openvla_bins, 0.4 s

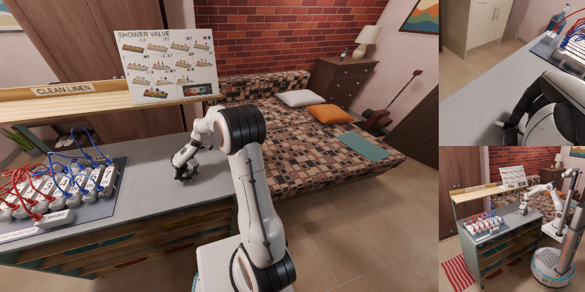R -165 177 787, 10 86 51, -89 31 -34, 0, tips 25 52 154, 26 79 156, 9 62 91, -14 59 81, -31 59 73. Base. Head -15 43. Camera 1541, 0 -73 -68

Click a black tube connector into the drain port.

130 80 80 147 148 135 0 127 122 132 126 133 133 128 129 126 128 129 125 128 129 126 128 128 128 128 128
